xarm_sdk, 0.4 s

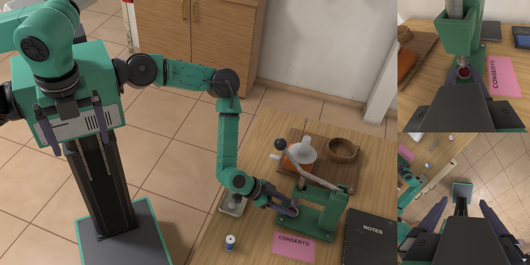R 391 8 1348, 0 0 -100, 0 -100 0, 80. L 441 551 870, 38 74 -56, 89 -46 0, 32. Camera 910 47 1850, -65 26 -71, 37 93 0
right.set_servo_cartesian([390.8, 8.2, 1347.5, 179.9, 0.1, 0.0])
right.set_gripper_position(850)
left.set_servo_cartesian([440.6, 550.5, 869.6, 179.8, -56.0, 63.0])
left.set_gripper_position(343)

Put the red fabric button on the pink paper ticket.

right.set_servo_cartesian([390.3, 7.5, 1347.7, 180.0, 0.0, 0.0])
left.set_servo_cartesian([439.7, 551.2, 856.9, 179.8, -56.0, 63.0])
